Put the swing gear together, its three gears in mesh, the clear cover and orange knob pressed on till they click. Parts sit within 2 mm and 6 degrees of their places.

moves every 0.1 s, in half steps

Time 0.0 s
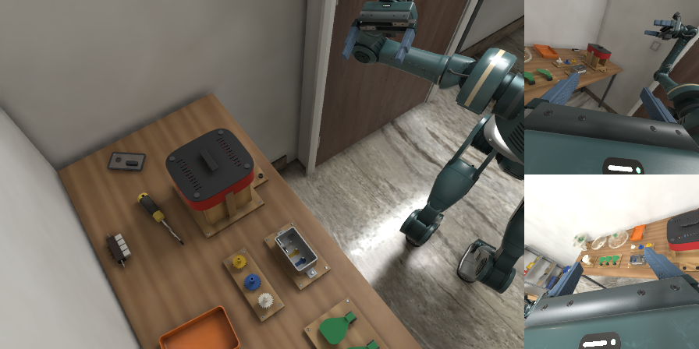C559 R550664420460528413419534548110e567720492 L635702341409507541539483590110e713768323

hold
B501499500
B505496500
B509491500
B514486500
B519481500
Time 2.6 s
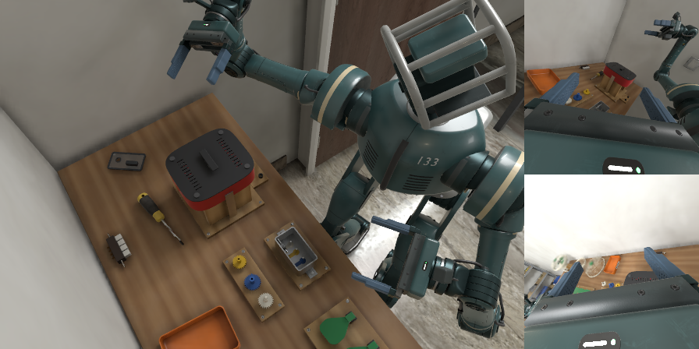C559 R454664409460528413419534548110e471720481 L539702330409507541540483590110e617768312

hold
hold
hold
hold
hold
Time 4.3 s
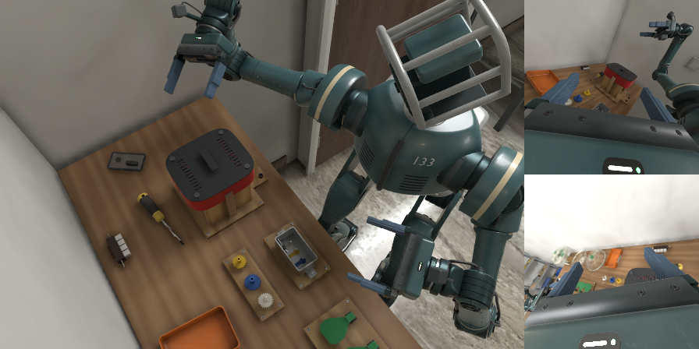C559 R453670402468536412418536545110e467720477 L538702329409507541540483590110e616768312

R511522466509490494500e490494481
R512524462512490492500e488490479
R515526460514488493500e487488475
R517526459516488493500e488486479
R519526459515488495500e490484479 Le504500501
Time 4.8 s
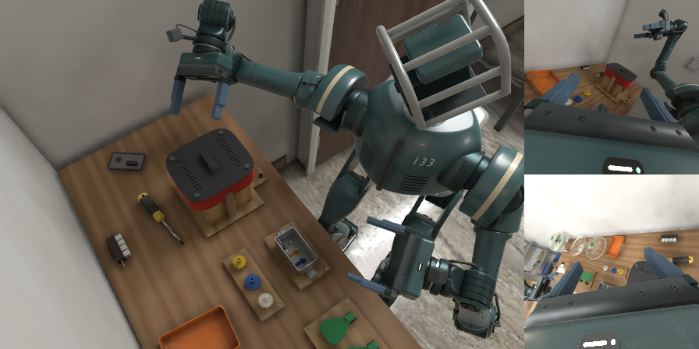C559 R456676392479548415416536541110e464717472 L538702329409507541540483590110e616768312

R523526460517488495500e490480478 Le500500498
R523528460519488496500e493480476
R524526462519488496500e493474476
R524528466521490498500e494474478
R523528468523490499500e496468481
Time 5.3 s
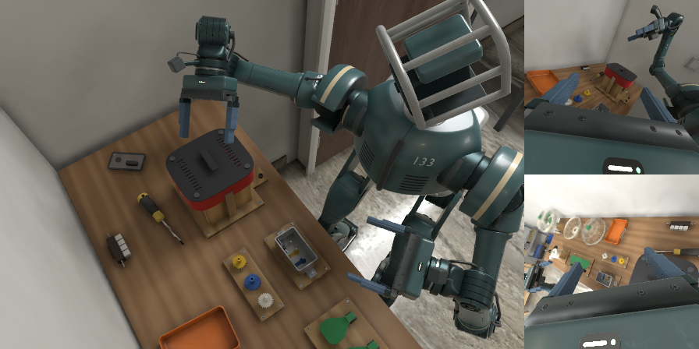C559 R463683382490563423413532538110e462711466 L538702329409507541540483590110e616768311

R522526472522492501500e499464485
R520524476522494501500e501460486
R518526481524496501500e501464486
R513526486524498503500e503464486
R510524490522500503500e504464489
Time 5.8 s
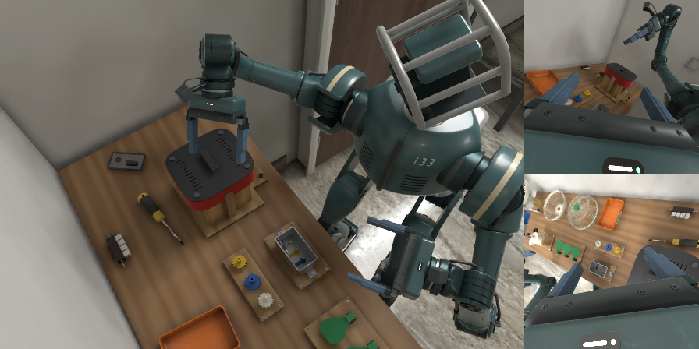C559 R467690376492578438411523539110e462701461 L538702329409507541540483590110e616768311

R507520495522502503500e508460493
R504518499522504505500e509460496
R499518504520504504500e511464498
R496516507520506504500e512464501
R494514509518506504500e512468502
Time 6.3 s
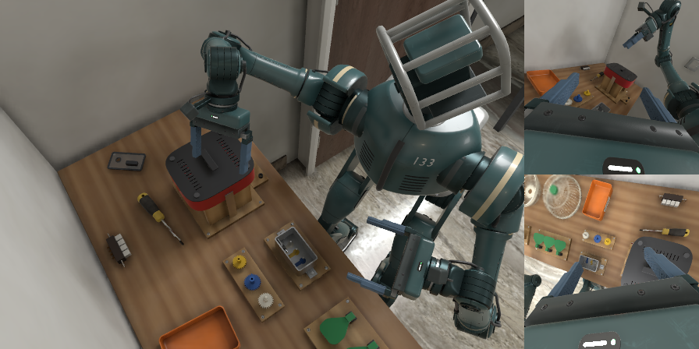C559 R468695376488588454412512546110e465692461 L538702329409507541540483590110e616768311

R494510511516506503500e512470502
R493510513514508503500e511474504
R493508513512508502500e511476504
R493506513512506502500e511478504
R491504512510506502500e509482504
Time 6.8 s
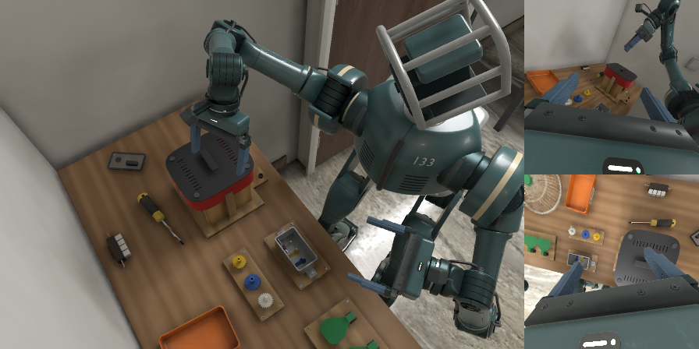C559 R466698379483593466415503552110e468685462 L538702329409507541540483590110e616768311

R492502510508506502500e509484504
R494502509506504501500e507488504
R497502505504502501500e505492503
R499502504502502500500
R500500502
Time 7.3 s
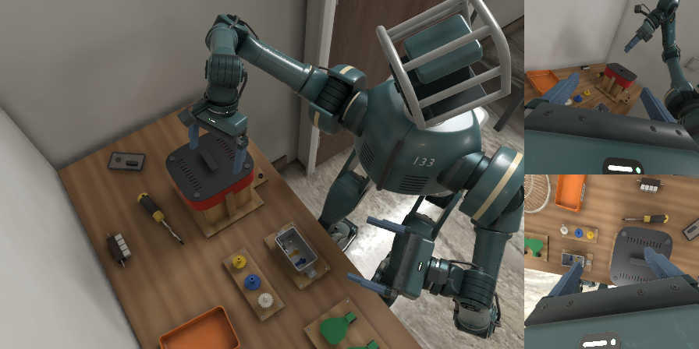C559 R465698381481594471417500555110e469682463 L538702329409507541540483590110e616768311

hold
hold
R502510490500500500460
R507526479500500500460
R515548460500500500460
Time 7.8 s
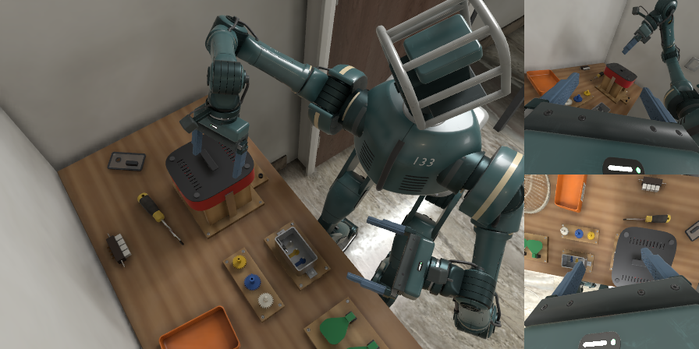C559 R466702378481594471417500555096e469682462 L538702329409507541540483590110e616768311

R520564443500500500460
R522576433500500500460
R523580429500500500460
R523582429500500500461e493496445
R525584430e494496441
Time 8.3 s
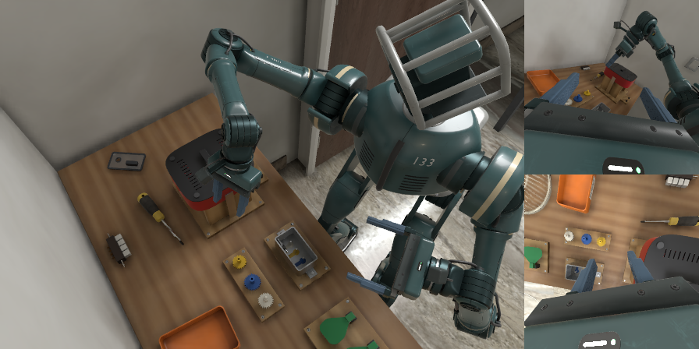C559 R472722360481594472417500556051e467682450 L538702329409507541540483590110e616768311

R525584430e495500436
R525584430
R523582429498500502500
R523582431
R522584433
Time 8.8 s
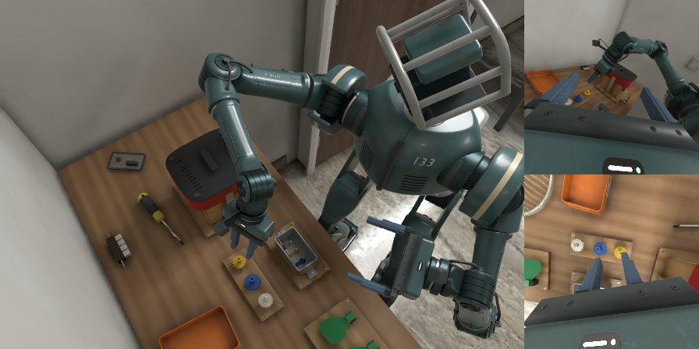C559 R478745342481594472417500556035e466684431 L538702329409507541539483590110e616768311

R522582437
R517566450
R509548465e507514458
R504526482e505506478
R502510492e502502492
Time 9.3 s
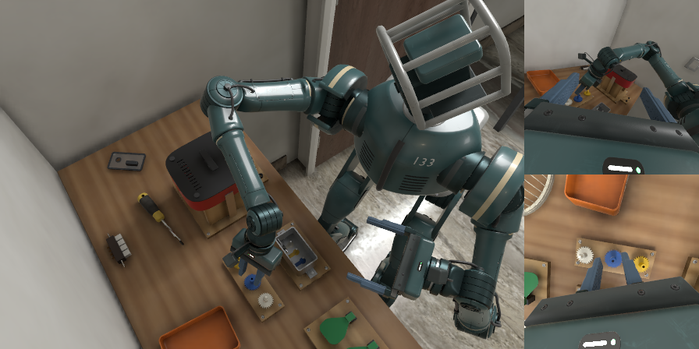C559 R482758332481594472417500556035e467689417 L538702329409507541540483590110e616768311

R500504500
R500502500
hold
hold
R502508502
R503518505500498500500
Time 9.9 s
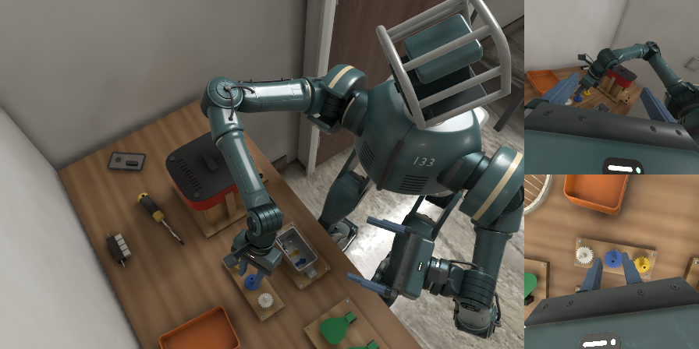C559 R482759332481594471417500555035e467689416 L538702329409507541540483590110e616768311

R503528505498498498500
R503530505
R501530504
R502526500
R500514500
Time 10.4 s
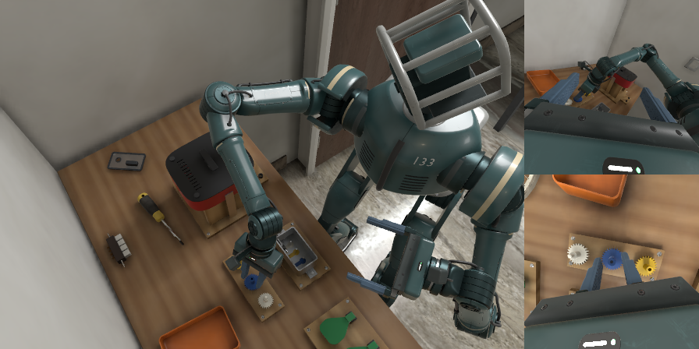C559 R483767333482594471416501555035e466693416 L538702329409507541540483590110e616768311

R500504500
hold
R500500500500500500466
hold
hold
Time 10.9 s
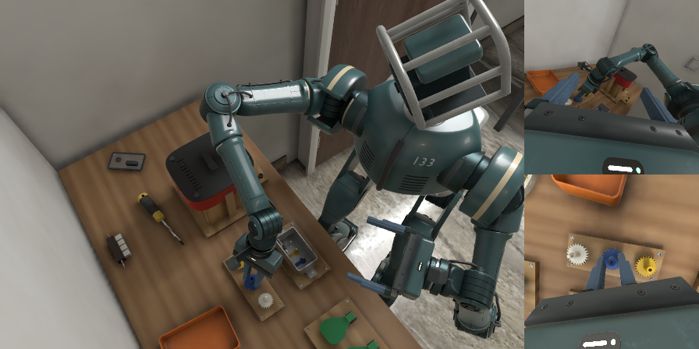C559 R482767333482594471416501555019e466693416 L538702329409507541540483590110e616768311

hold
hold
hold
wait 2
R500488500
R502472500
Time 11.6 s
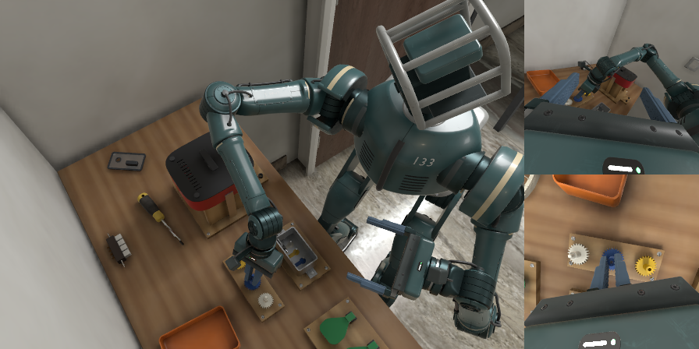C559 R482765333482594471416501555012e466693416 L538702329409507541540483590110e616768311

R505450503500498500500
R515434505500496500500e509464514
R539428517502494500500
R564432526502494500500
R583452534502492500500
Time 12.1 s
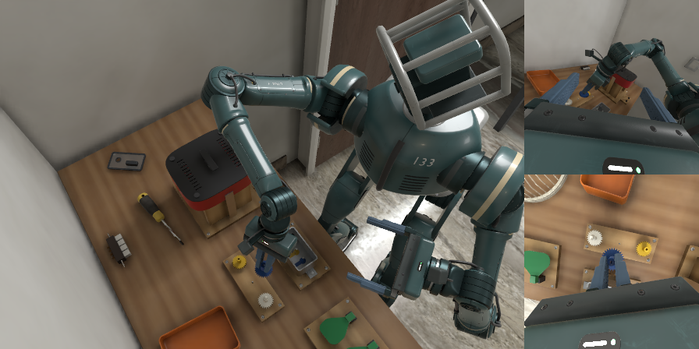C559 R492748337483594470414500551013e468684420 L538702329409507541540483590110e616768311

R592478538500492500500
R594504538500492500500
R588522537500494500500
R568530529502494500500e516488475
R543530517
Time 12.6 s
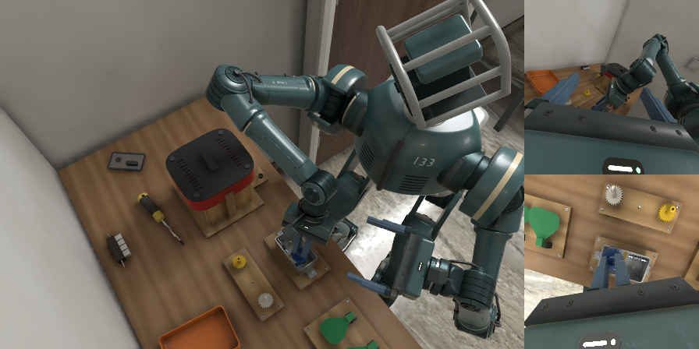C559 R514752346484594470411499546012e472679416 L538702329409507541540483590110e616768311

R521522508
R507514504
R500506500
R500504500
hold
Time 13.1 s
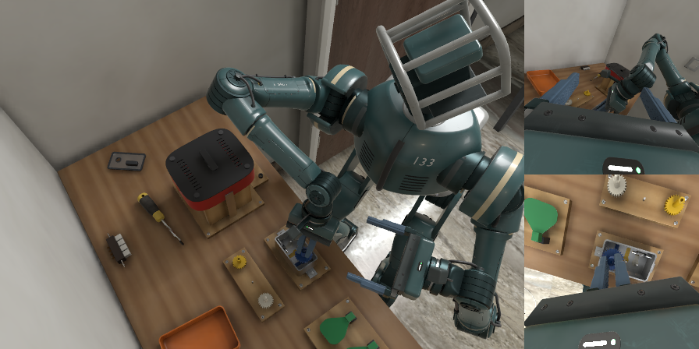C559 R515754347484594470411500546012e473680414 L538702329409507541540483590110e616768311

R500502500
hold
hold
R500508500498498500500
R500518502498498498500
R500524502
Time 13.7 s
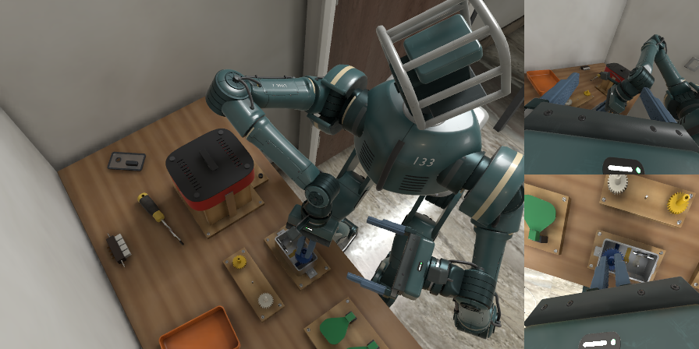C559 R515757347486594469411501545012e472681414 L538702329409507541540483590110e616768311

R498522500
R500520500
R500516500
R500520500
R500528500500500500500
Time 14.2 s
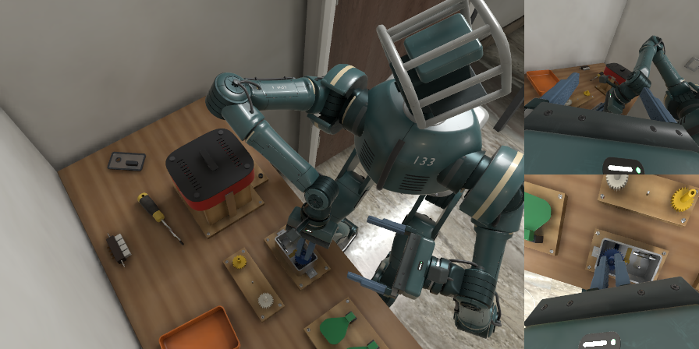C559 R515761348485594469411501545012e472683412 L538702330409507541540483590110e616768311

R500536500
R500522500
R500510500
hold
hold
R500502500500500500510
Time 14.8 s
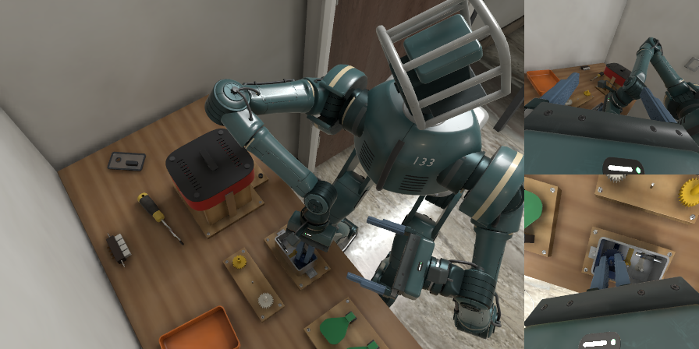C559 R515765347485594469411501545012e471685411 L538702329409507541540483590110e616768311

R500502500500500500506
hold
hold
R500492500
R500478500
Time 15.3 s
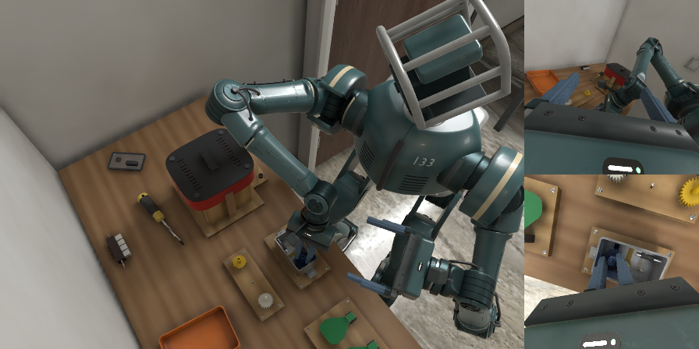C559 R515765347485594469411501545018e471685411 L538702329409507541540483590110e616768311

R492458498500502500513e502476521
R478442499500504500500e501472533
R451440498500504500500e489482551
R421452498500506500500e481498561
R398468497502508500500
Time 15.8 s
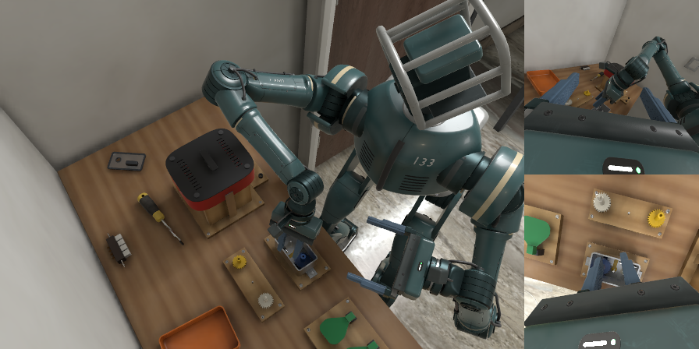C559 R503752347484594469413501548031e469681421 L538702329409507541540483590110e616768311

R390482497502508500500
R390498497500508500500
R394518498500508502500
R411532497500508502500
R439540497
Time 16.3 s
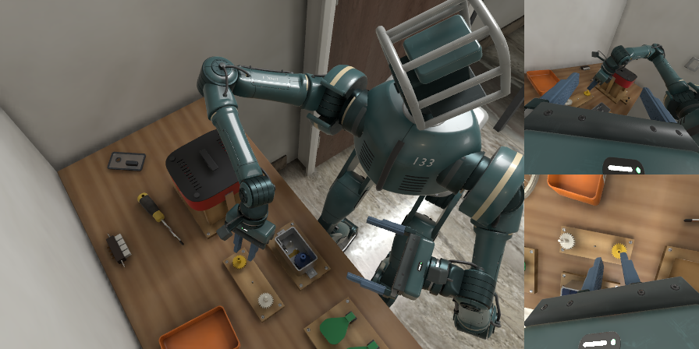C559 R477754346482594471416501554031e464688432 L538702329409507541540483590110e616768311

R465534499500504500500e496512499
R486520499
hold
R502502500
hold
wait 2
